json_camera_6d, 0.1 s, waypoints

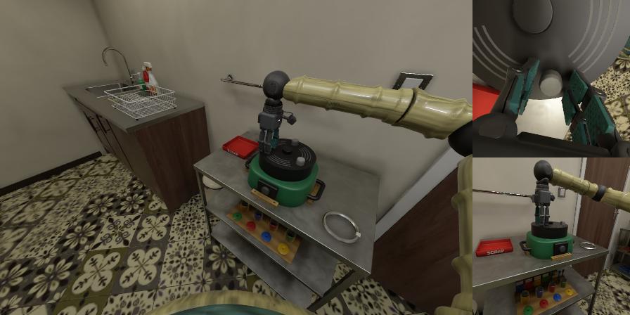R 130 -48 649, 0 80 60, -61 47 -63, 44. Camera 529, 0 -80 -60
{"arm": {"position": [0.130, -0.048, 0.649], "rotation": [0.790, 0.366, -0.491, -0.613, 0.474, -0.633], "gripper": 0.044}}

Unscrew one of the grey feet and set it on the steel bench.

{"arm": {"position": [0.131, -0.048, 0.650], "rotation": [0.236, 0.577, -0.782, -0.972, 0.145, -0.186], "gripper": 0.044}}
